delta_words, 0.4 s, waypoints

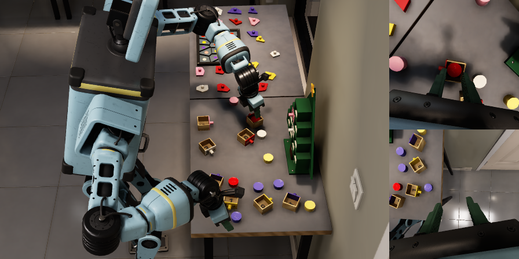R 58 1439 942, 34 94 9, 26 0 -97, 50. L 192 1574 1525, 20 98 10, 47 0 -88, 31. Base. Camera 1639, -2 74 67, 100 3 0

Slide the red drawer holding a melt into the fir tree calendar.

R right 0 L left 7 down 4 away 17 tipaway 2 cw 26 tipright 7 close 2
